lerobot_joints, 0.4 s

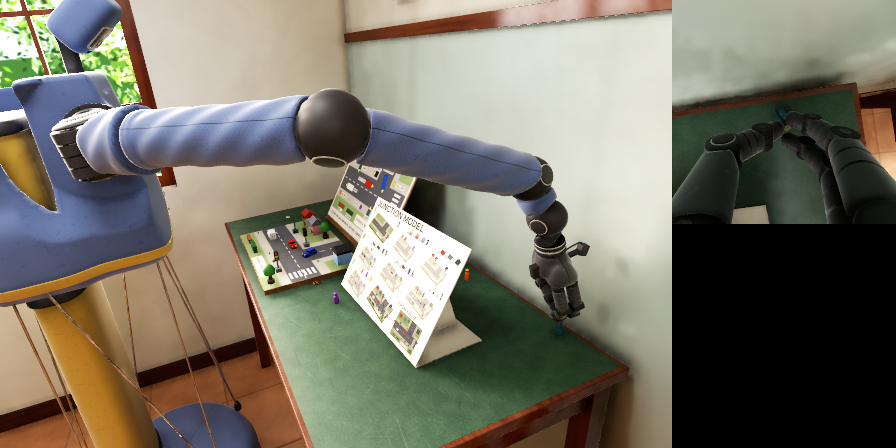R joints 99 51 -129 58 -47 18 -148, 957 -712 85, 29 1 -96, -26 -96 -9, 0, tips 0 -11 176, 15 11 178, -15 7 176. Torso joints 768. Base. Camera 198 -1272 702, 34 85 -39, 91 -41 -10
{"j1.pos": 98.6, "j2.pos": 50.8, "j3.pos": -128.9, "j4.pos": 58.1, "j5.pos": -47.0, "j6.pos": 17.7, "j7.pos": -147.9, "grip.pos": 0, "thumb_x.pos": 0.0, "thumb_y.pos": -11.3, "thumb_z.pos": 175.8, "index_x.pos": 15.2, "index_y.pos": 11.1, "index_z.pos": 178.4, "middle_x.pos": -15.2, "middle_y.pos": 6.8, "middle_z.pos": 176.4, "t1.pos": 768.4, "forward.pos": 0.0, "left.pos": 0.0, "turn_left.pos": 0.0}

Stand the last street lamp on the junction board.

{"j1.pos": 104.3, "j2.pos": 53.7, "j3.pos": -125.6, "j4.pos": 66.9, "j5.pos": -54.9, "j6.pos": 10.5, "j7.pos": -139.4, "grip.pos": 0, "thumb_x.pos": 0.0, "thumb_y.pos": -7.0, "thumb_z.pos": 173.8, "index_x.pos": 15.2, "index_y.pos": 4.1, "index_z.pos": 175.5, "middle_x.pos": -15.2, "middle_y.pos": 6.5, "middle_z.pos": 176.2, "t1.pos": 768.1, "forward.pos": 0.0, "left.pos": -0.1, "turn_left.pos": 0.0}
